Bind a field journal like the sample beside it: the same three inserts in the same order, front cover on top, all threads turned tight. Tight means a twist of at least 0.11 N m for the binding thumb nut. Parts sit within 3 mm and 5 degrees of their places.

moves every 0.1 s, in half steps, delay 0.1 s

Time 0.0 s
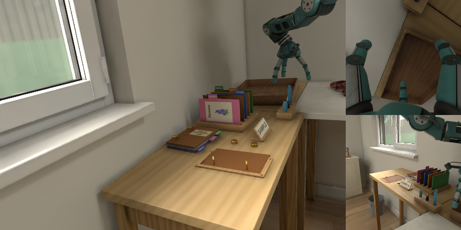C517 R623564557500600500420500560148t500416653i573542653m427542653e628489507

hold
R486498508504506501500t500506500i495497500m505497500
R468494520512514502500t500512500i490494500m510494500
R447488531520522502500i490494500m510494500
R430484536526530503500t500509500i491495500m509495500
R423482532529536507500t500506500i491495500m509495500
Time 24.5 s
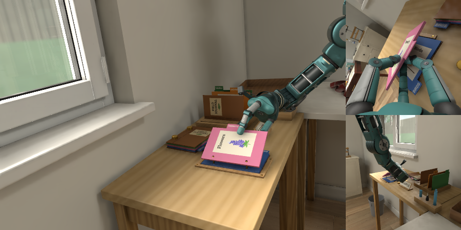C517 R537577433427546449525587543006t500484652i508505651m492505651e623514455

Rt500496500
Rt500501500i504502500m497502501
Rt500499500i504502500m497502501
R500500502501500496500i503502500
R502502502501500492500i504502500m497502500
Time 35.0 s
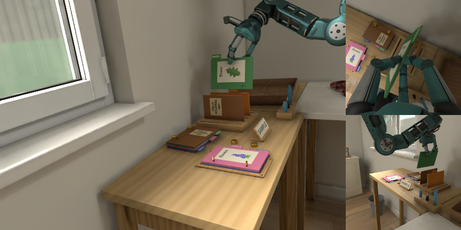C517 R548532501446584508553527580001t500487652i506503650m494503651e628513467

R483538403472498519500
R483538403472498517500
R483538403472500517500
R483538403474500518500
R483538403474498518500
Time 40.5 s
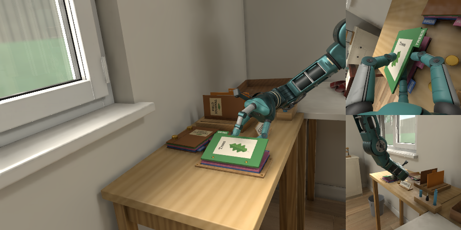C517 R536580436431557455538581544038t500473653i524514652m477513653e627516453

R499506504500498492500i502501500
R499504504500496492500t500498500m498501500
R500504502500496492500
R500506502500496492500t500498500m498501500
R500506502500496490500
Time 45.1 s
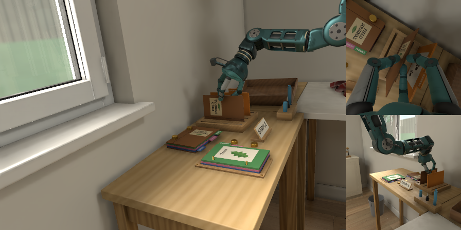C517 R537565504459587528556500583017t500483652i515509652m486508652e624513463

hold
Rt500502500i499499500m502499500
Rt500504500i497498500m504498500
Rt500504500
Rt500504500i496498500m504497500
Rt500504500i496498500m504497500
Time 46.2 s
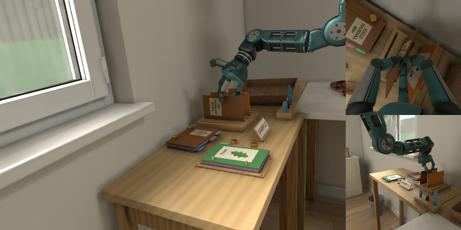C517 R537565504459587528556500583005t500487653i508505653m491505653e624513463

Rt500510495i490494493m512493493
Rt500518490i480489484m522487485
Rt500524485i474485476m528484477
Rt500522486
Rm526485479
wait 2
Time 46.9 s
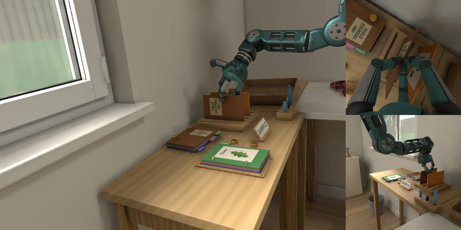C517 R537565504459587528556500583000t500489651i505503651m494503651e624513463

R502476500502498500500
R502454500
R500442500
R500438500
R500430500
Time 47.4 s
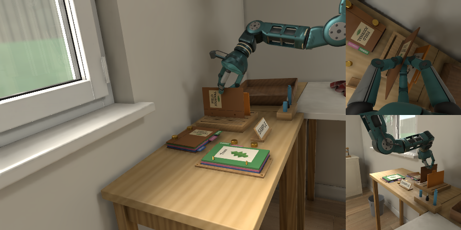C517 R537556504458586528556499583000t500489651i505503651m494503651e624513463

R500424498
R498410498500500502500
R500406490495500503500
R501432464486498508500
R500470437477498514500
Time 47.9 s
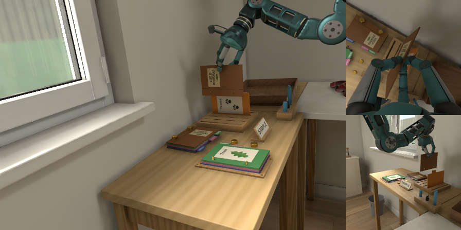C517 R537533502457586526556503583000t500489651i505503651m494503651e621512465

R501506419470498519500
R502526415468500520500
R502538415468500520500
R500538414468498520500
R500538414467498522500
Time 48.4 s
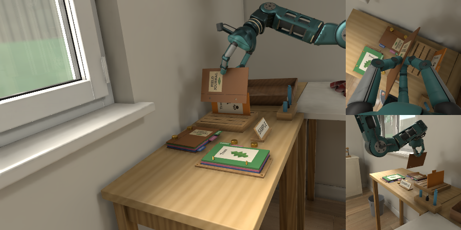C517 R537537480442582503552534579000t500489651i505503651m494503651e630516458

R499540416467498522500
R502540415468498520500
R502538415470498521500
R500538413470498521500
R500538414468498520500
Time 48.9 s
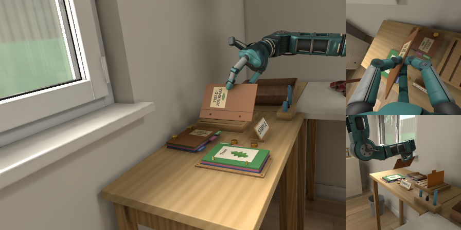C517 R536547456428566480541564565000t500489651i505503651m494503651e642518448

R499538416468498520500
R501538421470500519500
R499540439477500516500
R500544457484500511500
R500542478491500506500
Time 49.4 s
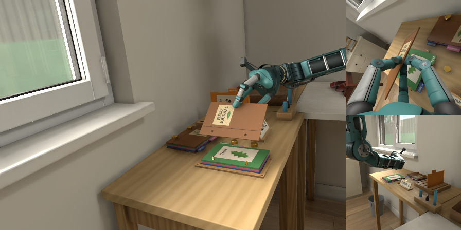C517 R536558436419547465529584547000t500489651i505503651m494503651e646519446

R499536494
R500520502
R500506502
hold
hold
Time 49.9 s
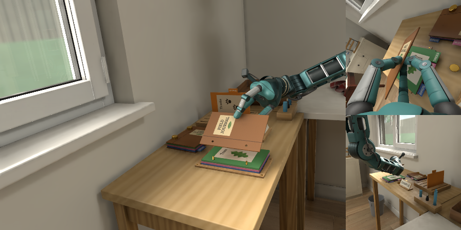C517 R536564435418545464527585544000t500489651i505503651m494503651e642518447

R500514500498500500500
R500530500496500501500
R498536502
R498534502
R498526500498500500500
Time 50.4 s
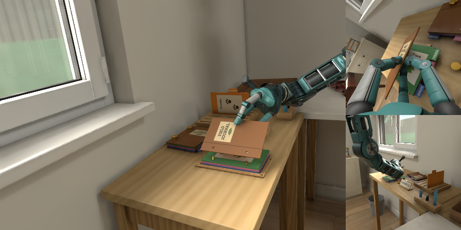C517 R536570435418544463527586543000t500489651i505503651m494503651e637518448

R500518498
R500514498
R498514498
R498514498
R498514498t500517491i480489485m520488485
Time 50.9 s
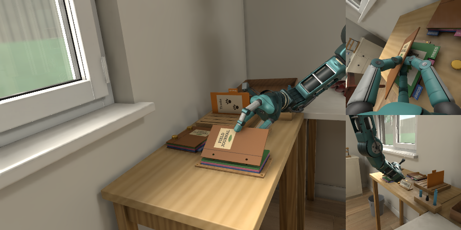C517 R536575434418543463527587542000t500489651i505503651m494503651e631517450

Rt500506498i493496496m507496496
R500502500t500499500i501500500m499500500
Rt500499500
Rt500499499i501501499m499501499
Rt500499499i501501499m498501499
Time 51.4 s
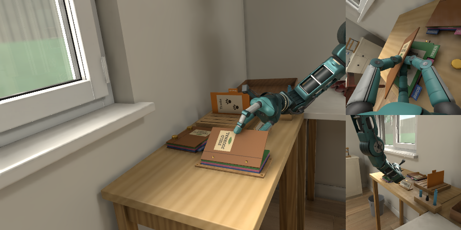C517 R535576434418543463527587542003t500487652i507504652m493504651e629516451

Rt500495499i506503500m494503500
Rt500493500i508505501m494504501
Rt500495501m494503502
Rt500499501
Rt500499501i504502501m495503501
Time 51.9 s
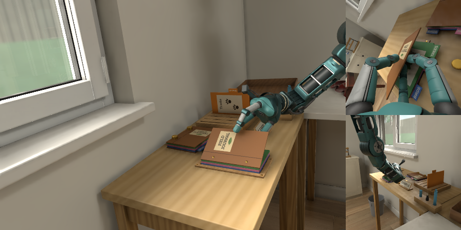C517 R535576434418543463527587542018t500480652i515508652m486508652e629516451

R500502500501498496500t500499500i503502500
R500504502501496492500t500498500
R501502504501496492500i502501500m498501500
R501502504500498492500t500498500i502501500m498501500
R501502504500498490500
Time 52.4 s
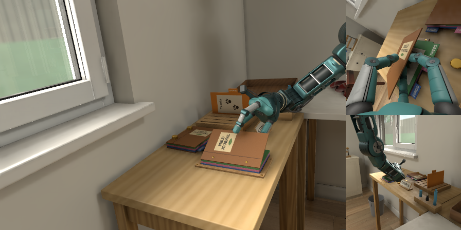C517 R536577434421548461530585543025t500479652i518510653m482510653e630516451

R501502504502498490500t500498500i502501500m498501500
R499504504501498492500
R499504504501498492500t500498500i502501500m498501500
R499502504502496490500
R502502502502496490500t500498500
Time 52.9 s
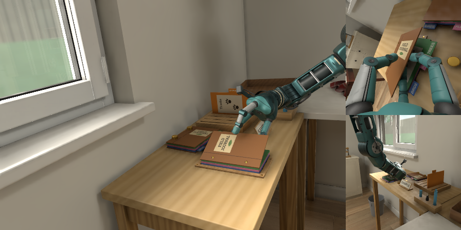C517 R536578435426555460536582545031t500476652i521512653m479512653e631517451

R502504502501498492500
R502504502500498492500t500498500i501501500m499501500
R500504502500498490500
R499504504502496490500t500498500i502501500m498501500
R500504502501496492500
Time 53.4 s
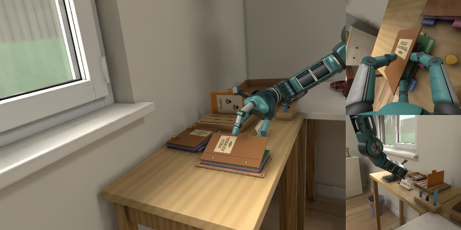C517 R536579436432561459542578546034t500474652i522513653m478513653e632517451

R499504504501498492500i502501500m498501500
R499504504502498490500t500499500
R500504502502498490500t500498500i502501500m498501500
R500504502500496490500
R500504502500496492500t500498500
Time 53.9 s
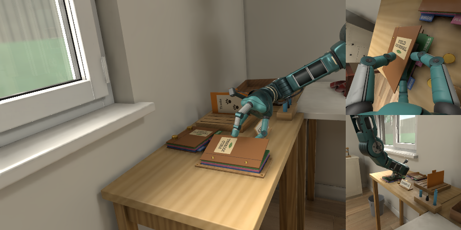C517 R536581437439567458547574548040t500472652i524514653m476514653e631517451

R500504502501498492500
R500506502502498490500t500499500i501501500m499501500
R500506502502496490500
R500506502502496490500
R500504502502498490500
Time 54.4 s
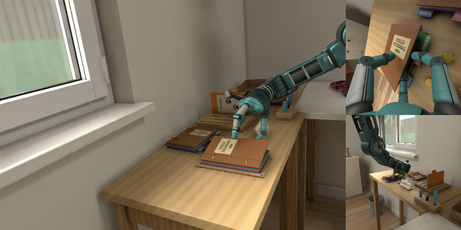C517 R536582437446572457552569551043t500470652i526515653m474515653e629516452

R498504502500498492500
R498504502500498492500
R500506502501498492500
hold
hold
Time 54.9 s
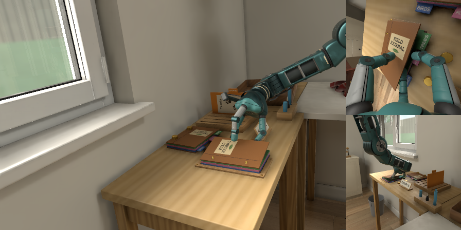C517 R536583438452576456556565552043t500470652i526515653m474515653e626515453

hold
R508500510
R515500517500500498500
R517494519
R513486517
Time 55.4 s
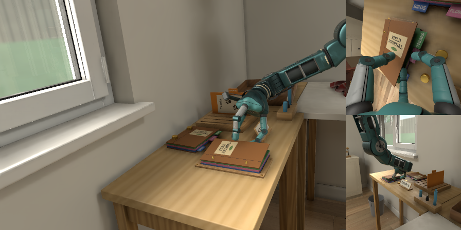C517 R538583440453577457556564552043t500470652i526515653m474515653e627516453

R506466509
R502446502
R500428498
R500416500
R500412500
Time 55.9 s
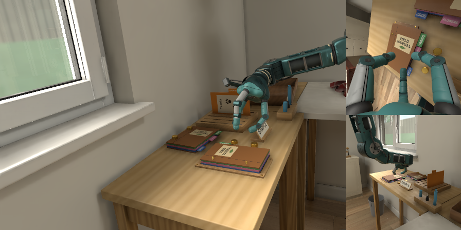C517 R540570442453577457556564552043t500470652i526515653m474515653e634517451

R500412500
R498416500
R498424500
R498440500
R500460500
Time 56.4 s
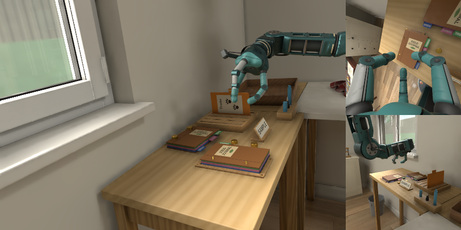C517 R540548442453577457557564552043t500470652i526515653m474515653e637518450

R500480500
hold
hold
hold
B500500503
B500500513
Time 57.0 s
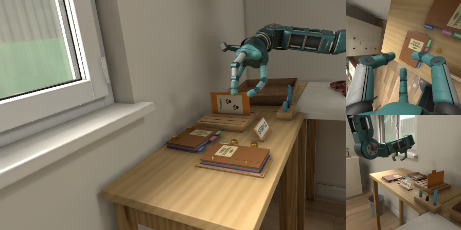C517 R539545442453577456556564552043t500470652i526515653m474515653e637518450

B500500528
R500500498 B500500544
R499500496 B500500556
B500500565
R500500498 B500500570
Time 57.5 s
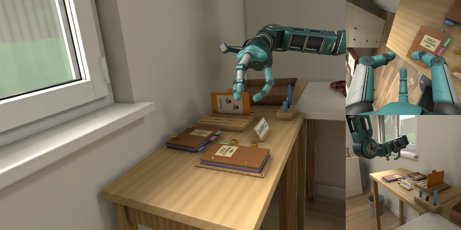C517 R539545424460577450549564560043t500470652i526515653m474515653e635518446

B500500573
B500500574
B500500571
B500500564
B500500555
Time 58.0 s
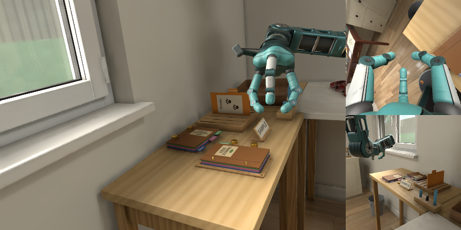C517 R546545391474577441531564570043t500470652i526515653m474515653e633518438

B500500543
B500500529
R500500502 B500500514
R499500504 B506500504
B520500499
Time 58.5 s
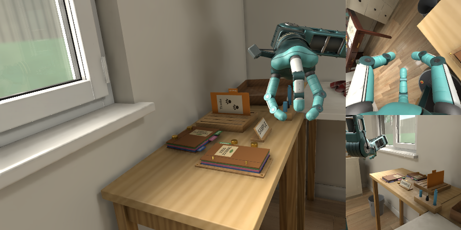C517 R552545378481577439523564574043t500470652i526515653m474515653e632518434

B536500499
B544500499
B541500500
B529500500
B513500500
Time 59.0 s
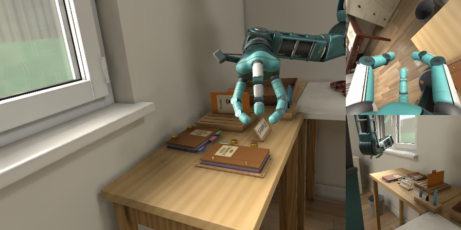C517 R532545380482577439523564573043t500470652i526515653m474515653e615518436

hold
hold
hold
hold
hold
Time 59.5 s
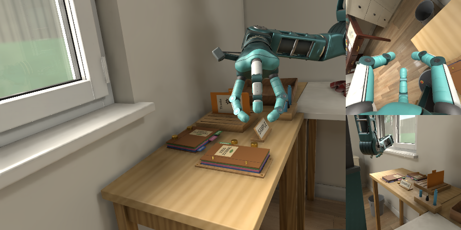C517 R533544380481577439522564573043t500470652i526515653m474515653e612518436

hold
hold
hold
hold
hold
